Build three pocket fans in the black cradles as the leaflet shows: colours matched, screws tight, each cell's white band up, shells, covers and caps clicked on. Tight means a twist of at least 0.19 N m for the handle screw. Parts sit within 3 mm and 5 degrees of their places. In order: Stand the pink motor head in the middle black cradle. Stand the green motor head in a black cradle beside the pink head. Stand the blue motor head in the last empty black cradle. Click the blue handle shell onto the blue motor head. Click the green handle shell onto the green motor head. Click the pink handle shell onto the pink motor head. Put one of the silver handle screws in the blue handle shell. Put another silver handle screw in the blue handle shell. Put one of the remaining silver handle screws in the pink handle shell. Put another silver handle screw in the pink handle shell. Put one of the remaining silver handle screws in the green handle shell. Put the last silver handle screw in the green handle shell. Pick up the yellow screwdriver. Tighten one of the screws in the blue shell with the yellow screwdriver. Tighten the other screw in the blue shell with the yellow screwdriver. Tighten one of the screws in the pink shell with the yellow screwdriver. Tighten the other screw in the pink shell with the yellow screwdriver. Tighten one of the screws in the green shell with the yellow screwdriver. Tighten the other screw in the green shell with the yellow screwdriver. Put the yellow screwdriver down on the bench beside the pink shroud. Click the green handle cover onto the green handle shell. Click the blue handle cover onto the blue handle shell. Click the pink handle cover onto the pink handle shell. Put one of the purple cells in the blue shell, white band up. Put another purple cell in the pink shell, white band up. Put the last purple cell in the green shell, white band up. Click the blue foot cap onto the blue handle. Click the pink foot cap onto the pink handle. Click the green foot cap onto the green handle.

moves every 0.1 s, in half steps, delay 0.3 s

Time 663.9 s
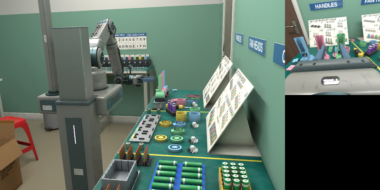C514 R518580689598497480480499402046e444496695

R500410500
R500396500
R500384500
R500380500
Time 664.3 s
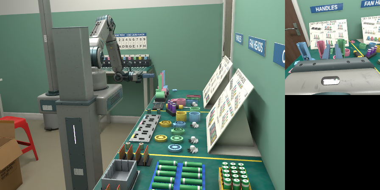C514 R518569690598497480480499402015e443486690

R500382500
R500390500
R502402500
R500414500
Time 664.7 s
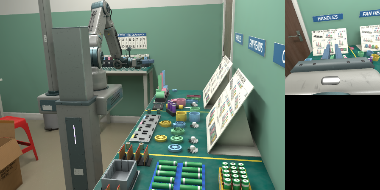C514 R518545690598497480480499402015e440465674

R500430500
R500446500
R500470500
hold
